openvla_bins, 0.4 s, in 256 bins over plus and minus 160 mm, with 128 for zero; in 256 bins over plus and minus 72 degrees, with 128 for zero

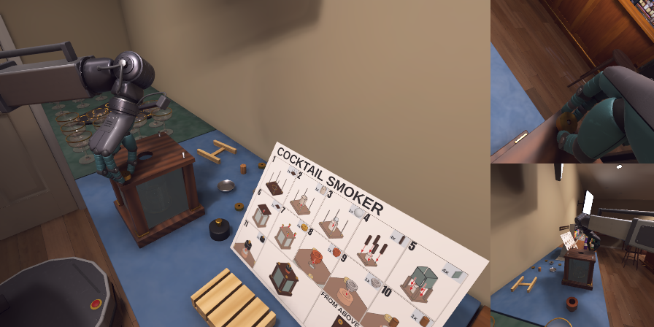R -277 24 647, 4 83 55, -50 50 -71, 19, tips 14 29 122, 24 63 122, 6 63 123, -8 29 64, -17 31 56. Base. Camera 1457, -2 -83 -56

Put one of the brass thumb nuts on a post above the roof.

128 128 128 128 108 115 54 124 107 136 130 140 131 129 139 132 128 128 129 128 128 128 128 128 128
